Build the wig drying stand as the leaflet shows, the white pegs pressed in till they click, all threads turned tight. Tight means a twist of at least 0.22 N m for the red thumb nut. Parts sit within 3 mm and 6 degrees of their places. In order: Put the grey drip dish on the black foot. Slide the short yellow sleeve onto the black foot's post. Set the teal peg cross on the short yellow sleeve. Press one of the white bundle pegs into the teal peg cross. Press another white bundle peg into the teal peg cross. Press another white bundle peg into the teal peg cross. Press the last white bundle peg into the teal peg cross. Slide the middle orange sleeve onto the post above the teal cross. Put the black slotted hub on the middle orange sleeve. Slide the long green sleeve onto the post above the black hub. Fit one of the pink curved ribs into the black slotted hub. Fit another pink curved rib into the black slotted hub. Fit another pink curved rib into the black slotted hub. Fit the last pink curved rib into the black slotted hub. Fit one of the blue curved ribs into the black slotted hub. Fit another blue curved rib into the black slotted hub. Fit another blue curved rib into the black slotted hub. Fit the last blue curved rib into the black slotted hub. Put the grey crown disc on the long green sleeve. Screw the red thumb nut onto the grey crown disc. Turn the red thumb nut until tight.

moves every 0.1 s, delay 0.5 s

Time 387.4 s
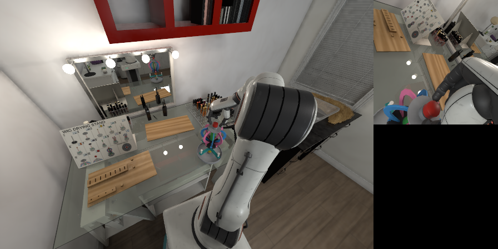C544 R545630390500600500409500541021t522536676i522596678m509562605r486557593l470556584e537532291

Rt500504500i500499499
R500500500t500503499i501493498r500500499
Rt501508498i502487497m500500496r500500496l501500497
Rt501513496i502482495
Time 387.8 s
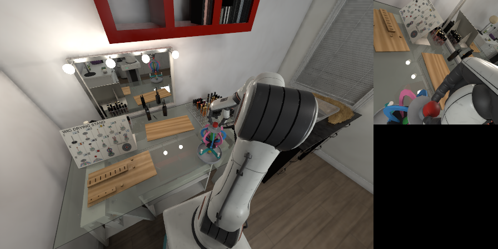C544 R545630390500600500409500541016t522540677i522593679m509561605r486557594l470556585e537532291

Rt501514496m500500495r500500496l501501496
Rt501515496m500500495r500500496l501501496
R500501499r500500496
R500502499500501500500m500500496r500501496l500501497
R500502499500506500500m500500496r500501496l500501497
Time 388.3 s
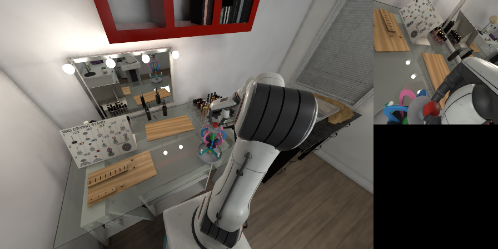C544 R545630390500600500409500541013t522542677i522591678m509562603r486557592l470556583e537532291

R500501499500514500500
R500501499500522500500m500500496r500501496l500501497
R500501499501528500500m500500496r499501496l500501497
R500501499501531500500
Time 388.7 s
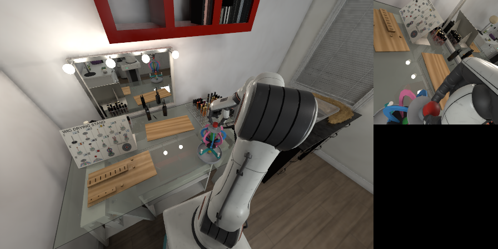C544 R545630390500600500409500542012t522543676i521590678m509562598r486557587l470557579e537532291

R500501499501532500500m500501497r499502498l500501498
R500501500501532500500
R500501500501531500500
R500501499501528499500i502485496m500501499r500502499
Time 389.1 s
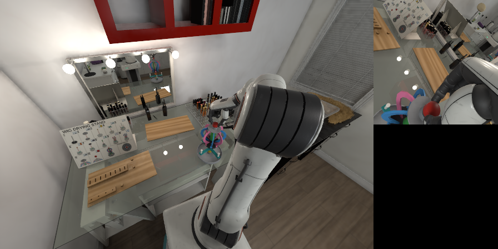C544 R545630390500600499422500563012t521543676i522590678m510562593r486558583l469558575e533530283

R500501499501524499500
R500501499501522499500
R500501500501520499500
R500501500501518499500
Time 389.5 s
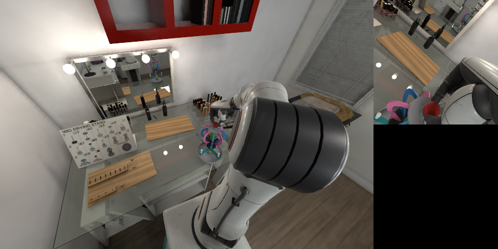C544 R545630390499600499460501592013t521543676i522590678m510563590r485560580l469560573e528529271

R500501500500518500500
R500501500500518500500
R500501500500518500500
R500501500500518499500
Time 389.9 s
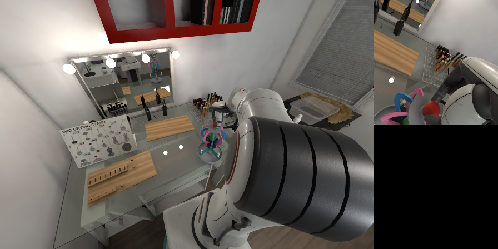C544 R545630390500600500496500600013t521543676i521590678m510564589r486561579l469560572e525529263

R500501500500519499500
R500501500500521500500
R500501500500523500500
R500500500500526499500t504515496
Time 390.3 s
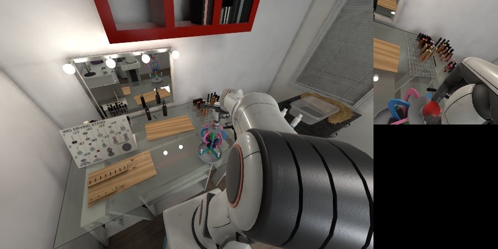C544 R545630390499600500523500597013t521543676i521590678m510564589r486561579l469560572e526529261

R500500501500529499500
R500500501500531500500
R500500501500531500500
R500500501499531500500
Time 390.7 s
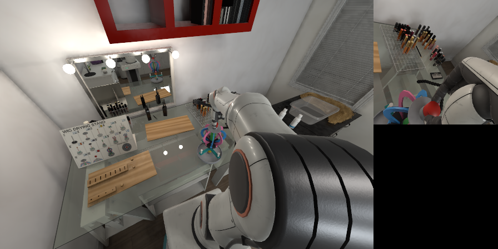C544 R545630390499600500551500586013t520543676i521590678m510564589r486561579l469560572e527529262

R500500501499531500500
R500500501499532500500
R500500501499532500500
R500500501499532500500
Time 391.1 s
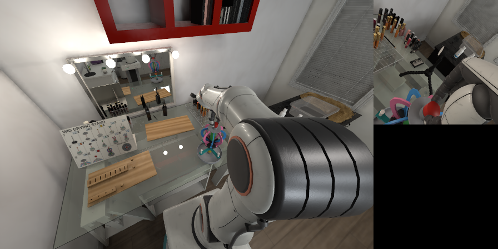C544 R545630390500600501583500556013t521543676i521590678m510564589r486561579l469560572e527529271

R500500501500531500500
R500500501500531501500
R501500500499532501500
R501500500499532501500
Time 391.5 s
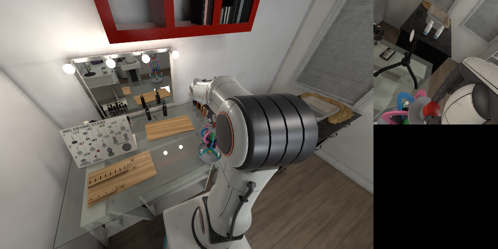C544 R545630390500600501599500512013t521543676i521590678m510564589r486561579l469560572e525530286

R500500500500531501500
R500500500500531501500
R501500500499532501500
R501500500499532501500
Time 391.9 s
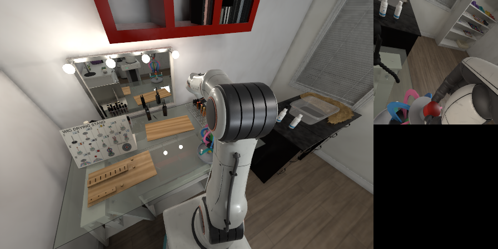C544 R545630390500600501593500464013t520543676i521590678m510564589r486561579l469560572e524534300

R501500500500531501500
R500500500501531501500
R500500500500531501500
R501500500500531502500
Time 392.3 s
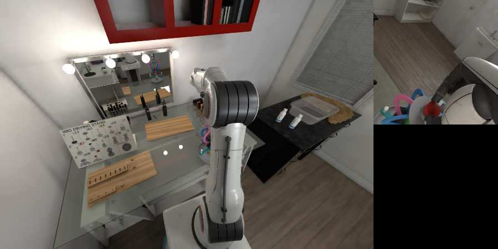C544 R545630390501600501567500426013t520543676i521590678m510564589r486561579l469560572e525539312

R501501500501532502500t505515496
R501500499501531501500
R501500499501531501500
R501500500501527501500
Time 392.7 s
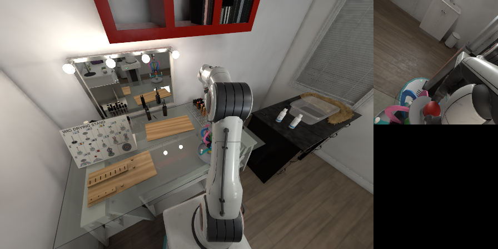C544 R545630390501600500525500403013t520543676i521590678m510564589r486561579l469560572e529544320

R501500500501520501500
R501500500501513501500
hold
hold
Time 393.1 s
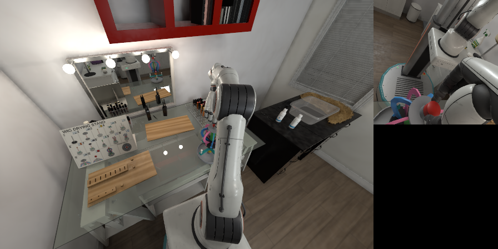C544 R545631390501600500478500403013t521543676i521590678m510564589r486561579l469560572e535546322

Rt503514496i502485496
Rt502507498i501493498
R501499499t500499500i500501500
hold
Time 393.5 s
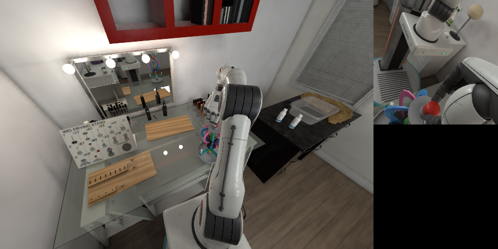C544 R545630390501600500453500412013t522543676i521591678m510564589r486561579l469560572e537546322

Rt500498500i500501500
Rt500498500i500501500
Rt500497500i500502500
Rt500497500i500503500
hold
Rt500498500m500499505r500498503l501498503
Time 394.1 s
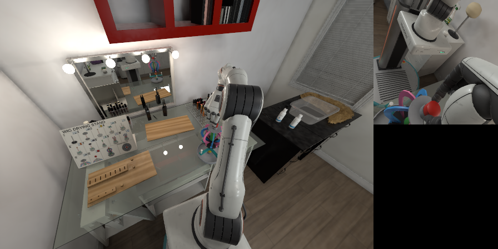C544 R545630390501600500453500412016t521541676i521593678m510564589r486561579l469560572e537546321

R499499499500499500500t500497500i500501499m499499508r500499505l501497504
R499499499500489500500t500494500i500504499m499499508r500497510l501497508
R500499499500477500500i500504500m499500506l500499505
R500499500500463500500m500501505r500500505l500499504
R500499500500452499500m500501505r500500503l501500502
R499499499499448498500m500500503r500500503l501500502
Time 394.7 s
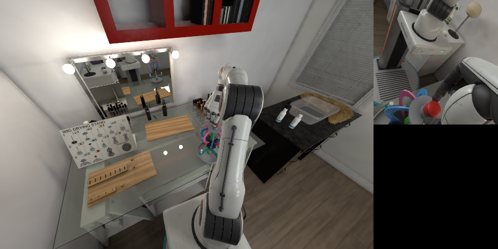C544 R545630390500600500453500412021t521537676i521597678m509563593r486560582l469558575e537546321

R499498499499447498500m500500503l501500502
R499498499500446498500m500500503r500499502l500500503
R500498499500447498500r500499502
R500498499500447498500m500499502
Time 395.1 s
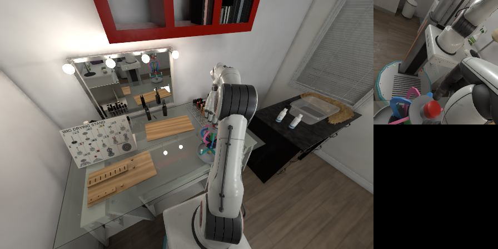C544 R545631390499600501504501400029t521532676i521601678m509563601r486558590l469556581e531545321

R500498500500447499500
R499498499500447499500
R499498498501447499500
R499498498501448499500
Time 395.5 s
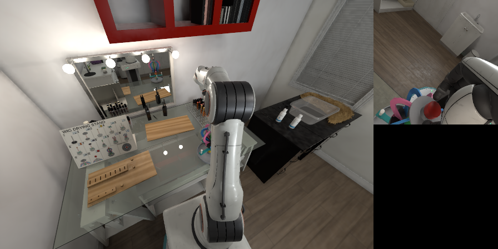C544 R545631390500600500575500434029t521532676i521601678m509563604r486557593l469556584e525538308

R500498498501451499500
R500499499501456499500
R500499499502461500500
R500499498501465500500
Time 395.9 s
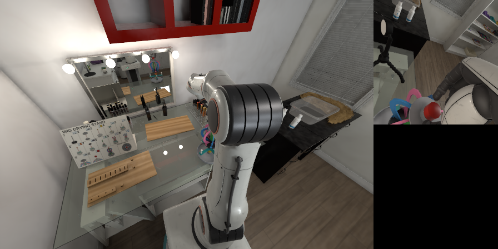C544 R545631390500600499600501510028t521532676i521601678m509562605r486557594l469556584e525530285

R500498498501472500500
R500498500502478501500
R501499500501481501500
R501499499501482500500
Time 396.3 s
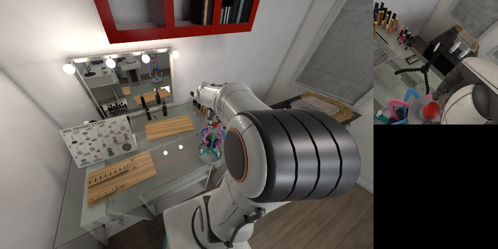C544 R545631390500600499571501570028t521532676i521601678m509562605r486557594l469556584e527529267

R500499499501482500500
R500499499501482501500
R501500500500483501500
R501500500500483500500
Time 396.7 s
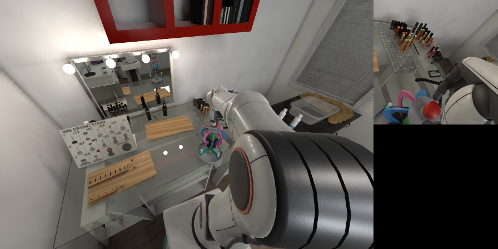C544 R545630390500600499540501591028t521532676i521601678m509562605r486557594l469556584e526529261

R501500500500482500500
R501499500500482501500
R501499500500483501500
R500500499500481501500
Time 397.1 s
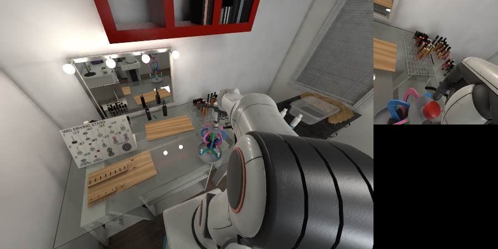C544 R545630390501600499514500599028t521532676i521601678m509562605r486557594l469556584e525529261

R500500499500477501500
R500499500500475500500
R501499500500474500500
R501500500499470501500
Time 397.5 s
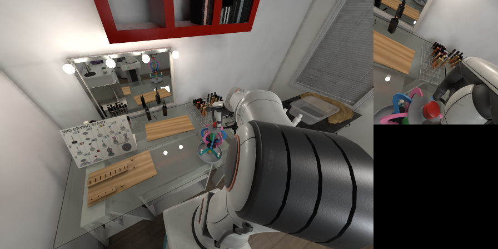C544 R545630390501600500487501599028t521532676i521601678m509562605r486557594l469556584e526529265

R501501499499465501500
R501501499499460500500t500501501i500498500
R501500499498455500500t500502500i500496499
R501501500498452500500t500501500i500498500
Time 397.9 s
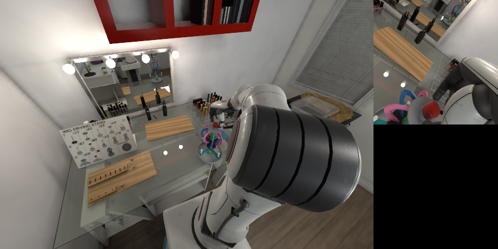C544 R545630390501600501451500587028t521532676i521601678m509562605r486557594l469556584e528529273

R501501500498457500500t500501500
R501501499497467500500
R500500499497481500500
R500500499498493500500
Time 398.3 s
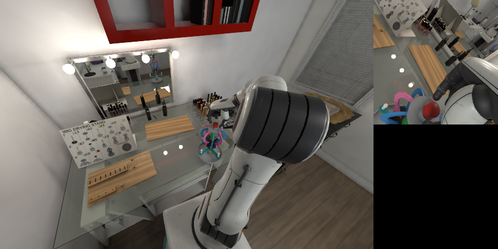C544 R545630390501600502410500544027t521533677i521600678m509562605r486557594l469556584e536531289

hold
hold
R500500498t500501500i500498500
Rt500503499i500497499
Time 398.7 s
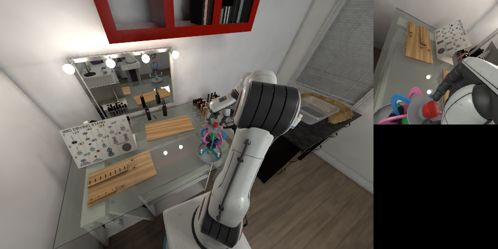C544 R545630390500600501400500495026t521534677i521600678m509562605r486557594l469556584e541536303

R500499498500501500500t501507499i501493499m500500498r500500498l501500498
Rt500505500i500495500m500500501r499500500l501500500
Rr499500500
Rt499502500i499497500r500500501
Rt500503500i500495500
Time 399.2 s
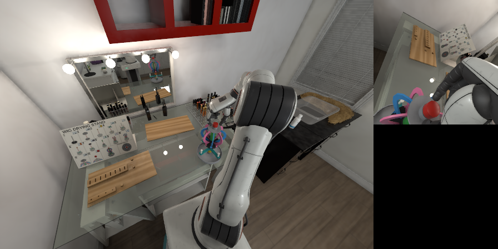C544 R545630390500600500400500494025t521534677i522599678m509562605r486557594l469556584e541537304

Rt500504500i500495500
Ri500501500
Ri500496499m500500499
Rt501508498i501490497m500500496r500501496l500500497
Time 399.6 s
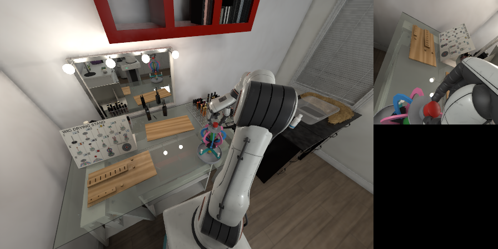C544 R545630389500600500400500495016t521540676i522594678m509561605r485557594l470556584e541537304

R500500499t501513496i502484496m500499495r500500496l501500496
Rt501513496m500500495r500500496
R501501499t501514496i502484496m500500495r500500496l501501496
R501502499500504500500m500500495r500500496
R500502499500510500500m500500496r500501496l501501497
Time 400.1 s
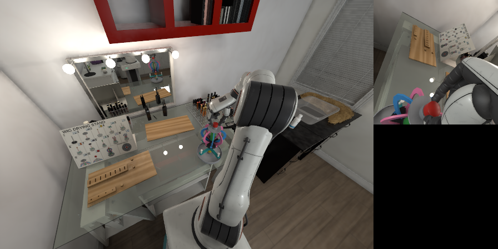C544 R545630389500600500400500495013t521542677i522591678m509562604r486557593l470556584e541537304

R500501499500517500500m500500496r500501496l500501497
R500501499500525500500m500500496r500501496l500501497
R500502499501530499500m500500496r499501496l500501497
R500501499501532499500m500501496r499501497l500501497
